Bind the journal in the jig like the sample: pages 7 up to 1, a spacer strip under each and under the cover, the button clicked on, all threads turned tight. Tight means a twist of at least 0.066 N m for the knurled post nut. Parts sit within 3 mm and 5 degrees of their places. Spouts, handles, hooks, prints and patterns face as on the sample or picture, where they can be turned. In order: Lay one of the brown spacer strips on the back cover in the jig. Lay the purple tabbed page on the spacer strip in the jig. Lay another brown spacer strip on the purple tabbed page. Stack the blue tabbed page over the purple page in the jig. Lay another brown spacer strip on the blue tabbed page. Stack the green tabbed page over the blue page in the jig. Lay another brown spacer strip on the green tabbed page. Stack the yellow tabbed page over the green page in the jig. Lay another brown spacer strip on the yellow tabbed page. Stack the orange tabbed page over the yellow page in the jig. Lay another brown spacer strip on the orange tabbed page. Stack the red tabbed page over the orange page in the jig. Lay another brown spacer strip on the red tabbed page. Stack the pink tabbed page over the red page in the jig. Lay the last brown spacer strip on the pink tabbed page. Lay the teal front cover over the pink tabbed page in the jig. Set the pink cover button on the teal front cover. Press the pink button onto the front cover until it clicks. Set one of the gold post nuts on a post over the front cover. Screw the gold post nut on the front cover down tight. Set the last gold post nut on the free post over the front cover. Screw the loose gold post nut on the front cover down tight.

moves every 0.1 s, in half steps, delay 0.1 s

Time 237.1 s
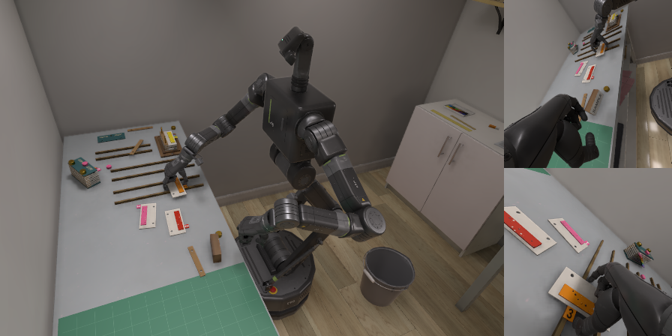C536 R429736534498600499411498455051t516502624i515593625m506543574r490540566l478539560e477705618 L513704432500600500589500454013t517473606i517433608m506457574r490460566l479461560e603682436

Rt499498500
hold
Rt499500500
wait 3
Rt500498500i500503500
Rt500493500i500507500
Rt500490499i500510498
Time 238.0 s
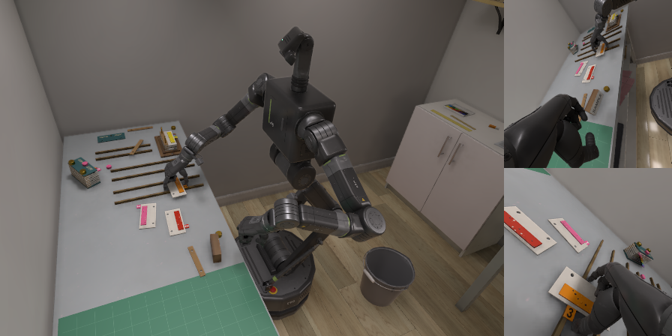C536 R429736534498600499411498455055t515499624i515596626m506543574r490540566l478539560e477705618 L513704432500600500589500454013t517473606i517433608m506457574r490460566l479461560e603682436

Rt500490499i500508498
hold
hold
hold
